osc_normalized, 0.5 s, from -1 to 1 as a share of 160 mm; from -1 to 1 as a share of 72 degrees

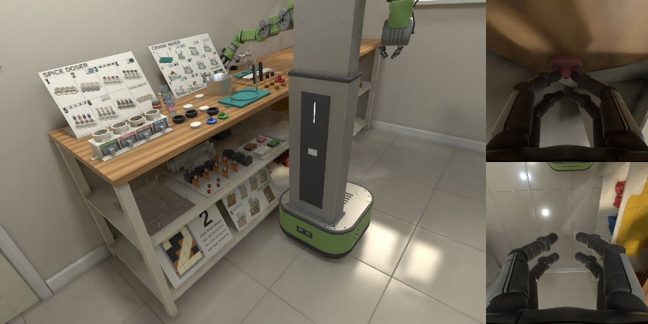R 548 -46 937, 0 0 -100, 0 100 0, 27, tips 18 -21 147, 18 22 147, -18 21 147, -18 -22 146. L 63 863 887, -62 35 -71, -49 -87 0, 11, tips 19 12 147, 18 -15 147, -18 -11 146, -18 12 146. Base. Camera -1194 -566 1333, 59 61 -53, 67 -74 -9

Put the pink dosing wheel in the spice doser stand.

[-0.019, 0.005, 0.019, 0.000, 0.000, 0.000, 0.57, 0.000, 0.000, 0.000, 0.000, 0.000, 0.000, 0.000, 0.000, 0.000, 0.000, 0.000, 0.000, 0.031, -0.023, 0.355, -0.001, 0.001, -0.007, 1.00, 0.000, -0.032, -0.012, 0.000, 0.048, -0.025, 0.000, 0.041, -0.019, 0.000, -0.052, -0.022, 0.000, 0.000, 0.000]
